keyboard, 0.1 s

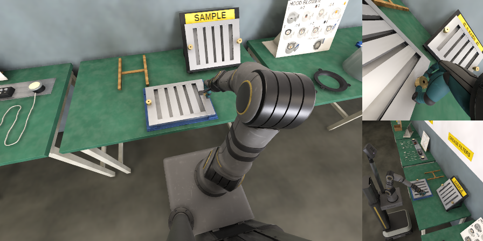R 132 560 489, 0 100 0, -13 0 99, 12, tips 15 22 90, 14 56 92, 6 37 53. Base. Camera 602, 0 87 50, 100 0 0

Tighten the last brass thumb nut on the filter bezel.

> e4 x12
